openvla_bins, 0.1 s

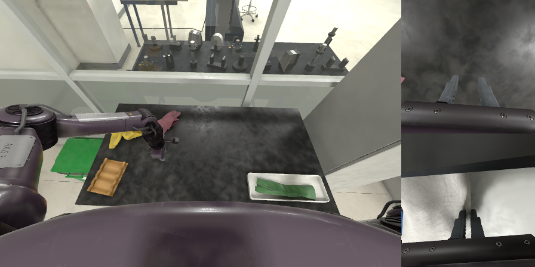R 316 495 761, -43 48 77, 90 25 34, 8. L -195 112 789, 0 53 85, -3 85 -53, 36. Base. Head 0 58. Camera 1621, 0 -53 -85

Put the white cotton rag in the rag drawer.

138 129 131 128 128 128 10 128 128 128 128 128 128 84 128 128 128 128 128
